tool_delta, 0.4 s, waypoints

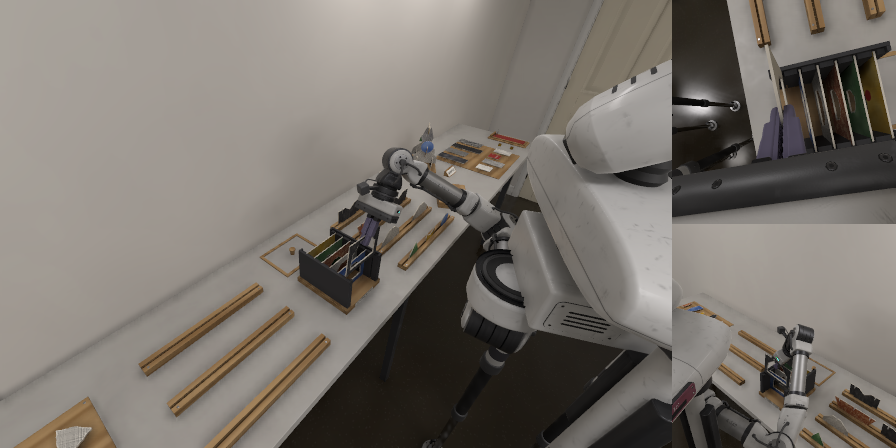R 95 543 659, -32 87 -38, -76 0 64, 2. Base. Camera 753, 2 60 80, 100 -3 0

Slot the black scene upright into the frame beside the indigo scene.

R481501544500492500498 B500500500
